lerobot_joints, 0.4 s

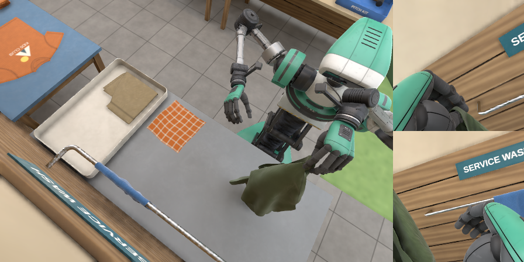R joints 63 114 -41 134 -72 5 -123, 455 -245 459, 49 78 -38, 84 -30 45, 57, tips 15 11 124, 21 83 125, 4 83 125, -13 83 122, -27 86 109. L joints 136 7 -77 59 56 -81 58, 600 -22 660, 60 -5 -80, -80 -10 -59, 0, tips 13 -48 121, 22 -54 125, 2 -55 125, -12 -48 122, -27 -50 109. Torso joints 254. Base. Camera 925 -212 1234, -37 -18 -91, -56 83 6
{"right_j1.pos": 63.3, "right_j2.pos": 113.8, "right_j3.pos": -41.5, "right_j4.pos": 134.4, "right_j5.pos": -71.8, "right_j6.pos": 5.2, "right_j7.pos": -123.1, "right_grip.pos": 59, "right_thumb_x.pos": 15.1, "right_thumb_y.pos": 11.0, "right_thumb_z.pos": 124.2, "right_index_x.pos": 21.2, "right_index_y.pos": 82.9, "right_index_z.pos": 125.1, "right_middle_x.pos": 3.6, "right_middle_y.pos": 82.9, "right_middle_z.pos": 125.1, "right_ring_x.pos": -12.6, "right_ring_y.pos": 83.2, "right_ring_z.pos": 121.8, "right_little_x.pos": -27.3, "right_little_y.pos": 85.7, "right_little_z.pos": 109.2, "left_j1.pos": 135.8, "left_j2.pos": 6.8, "left_j3.pos": -76.6, "left_j4.pos": 59.1, "left_j5.pos": 55.5, "left_j6.pos": -80.6, "left_j7.pos": 58.0, "left_grip.pos": 0, "left_thumb_x.pos": 13.2, "left_thumb_y.pos": -47.9, "left_thumb_z.pos": 120.9, "left_index_x.pos": 22.2, "left_index_y.pos": -53.5, "left_index_z.pos": 125.3, "left_middle_x.pos": 2.1, "left_middle_y.pos": -55.2, "left_middle_z.pos": 125.3, "left_ring_x.pos": -12.4, "left_ring_y.pos": -48.3, "left_ring_z.pos": 121.9, "left_little_x.pos": -27.2, "left_little_y.pos": -50.0, "left_little_z.pos": 109.3, "t1.pos": 254.5, "forward.pos": 0.0, "left.pos": 0.0, "turn_left.pos": 0.0}

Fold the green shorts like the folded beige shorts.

{"right_j1.pos": 56.9, "right_j2.pos": 120.0, "right_j3.pos": -48.9, "right_j4.pos": 139.0, "right_j5.pos": -68.9, "right_j6.pos": -4.5, "right_j7.pos": -119.5, "right_grip.pos": 61, "right_thumb_x.pos": 15.1, "right_thumb_y.pos": 10.1, "right_thumb_z.pos": 124.2, "right_index_x.pos": 21.2, "right_index_y.pos": 83.3, "right_index_z.pos": 125.1, "right_middle_x.pos": 3.6, "right_middle_y.pos": 83.2, "right_middle_z.pos": 125.1, "right_ring_x.pos": -12.6, "right_ring_y.pos": 84.1, "right_ring_z.pos": 121.8, "right_little_x.pos": -27.3, "right_little_y.pos": 86.7, "right_little_z.pos": 109.1, "left_j1.pos": 138.1, "left_j2.pos": -1.1, "left_j3.pos": -81.3, "left_j4.pos": 51.0, "left_j5.pos": 50.7, "left_j6.pos": -84.6, "left_j7.pos": 58.2, "left_grip.pos": 0, "left_thumb_x.pos": 19.7, "left_thumb_y.pos": -76.1, "left_thumb_z.pos": 103.3, "left_index_x.pos": 19.1, "left_index_y.pos": -32.4, "left_index_z.pos": 114.7, "left_middle_x.pos": 4.4, "left_middle_y.pos": -43.2, "left_middle_z.pos": 119.1, "left_ring_x.pos": -12.4, "left_ring_y.pos": -48.4, "left_ring_z.pos": 121.1, "left_little_x.pos": -27.2, "left_little_y.pos": -50.0, "left_little_z.pos": 109.3, "t1.pos": 254.6, "forward.pos": -0.1, "left.pos": 0.0, "turn_left.pos": 0.0}
